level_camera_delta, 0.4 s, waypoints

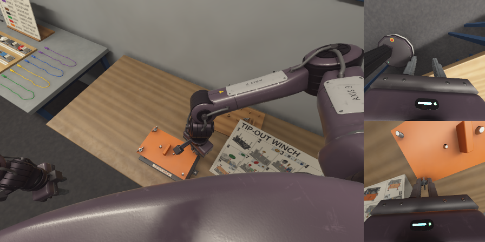R 59 641 228, 0 100 0, -66 0 75, 16. L -450 654 90, 0 100 0, -48 0 88, 41. Base. Head -10 60. Camera 1615, 0 87 50, 100 0 0

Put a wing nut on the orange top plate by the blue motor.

R500499500500544500519 L500500500 B500500500
